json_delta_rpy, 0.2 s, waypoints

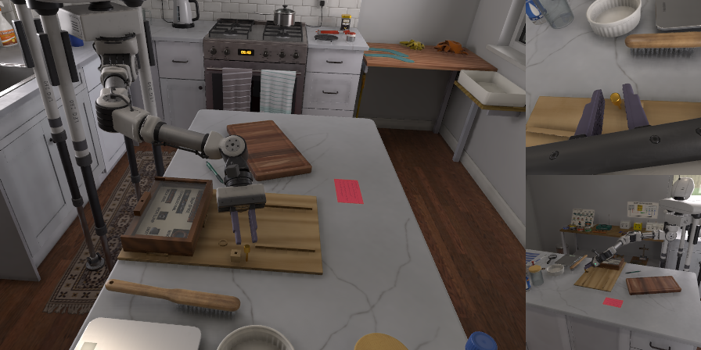R 1040 -134 989, 70 -46 -54, -55 -83 -1, 25. Base. Camera 1512 -570 1570, -59 60 -54, 70 71 3

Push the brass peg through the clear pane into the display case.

{"arm": {"position": {"x": 4.8, "y": -3.6, "z": -10.3}, "rotation": {"roll": -0.1, "pitch": -0.1, "yaw": 0.0}}, "base": {"forward": 0.1, "left": -0.2, "turn_left": 0.0}}
